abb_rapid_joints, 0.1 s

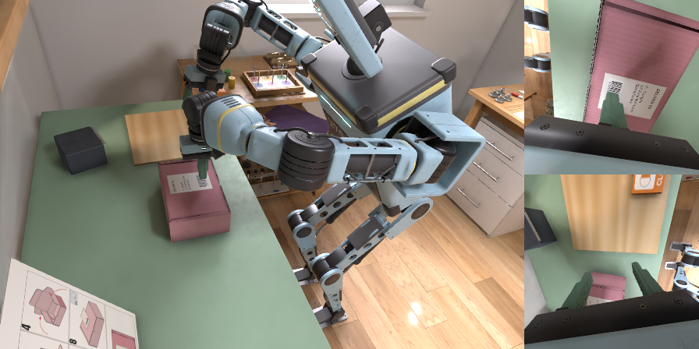R joints 150 51 -108 116 -85 80 -40, 506 -236 187, 25 0 -97, -94 -23 -24, 70. L joints 132 6 -101 77 -77 82 -21, 539 -21 103, 0 -1 -100, 100 -2 0, 0. Torso joints 339. Base. Camera 709 716 760, -33 -69 -65, -93 35 10
T_ROB_R: MoveAbsJ [150.5,50.9,-107.6,115.8,-84.8,80.5,-40.4], vmax, fine, tool0;
T_ROB_R: g_MoveTo 70.2;
T_ROB_L: MoveAbsJ [131.9,5.8,-101.2,77.1,-77.5,82.1,-21.5], vmax, fine, tool0;
T_ROB_L: g_MoveTo 0.0;
Set_torso [338.8];
Set_base [0.0,0.0,0.0];

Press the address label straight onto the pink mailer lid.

T_ROB_R: MoveAbsJ [150.5,50.8,-107.6,115.8,-84.9,80.5,-40.3], vmax, fine, tool0;
T_ROB_L: MoveAbsJ [130.7,5.8,-101.9,77.6,-78.3,81.0,-21.0], vmax, fine, tool0;
T_ROB_L: g_MoveTo 1.1;
Set_base [0.1,-0.1,0.0];
